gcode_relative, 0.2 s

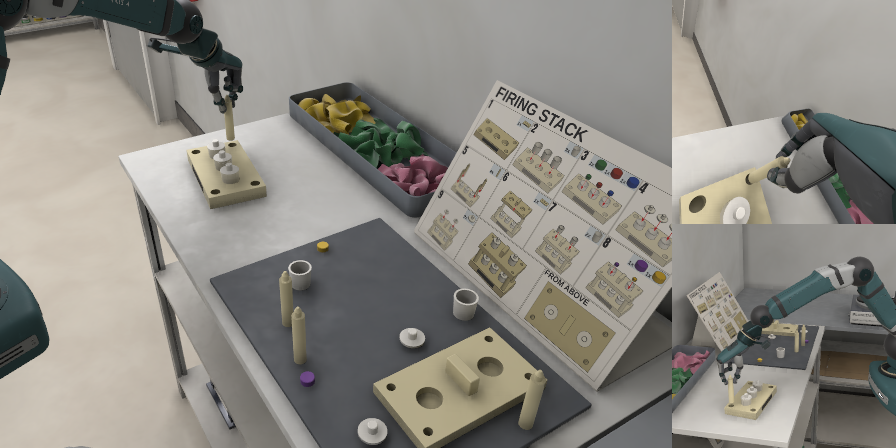R 684 110 123, 0 0 -100, 99 15 0, 5, tips 16 32 124, 16 60 126, 6 45 62. Base. Camera -92 -845 688, 62 52 -59, 65 -76 0

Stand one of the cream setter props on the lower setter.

G91 G1 X2.0 Y-0.5 Z-10.9 A0.0 B0.0 C0.0 S0.0
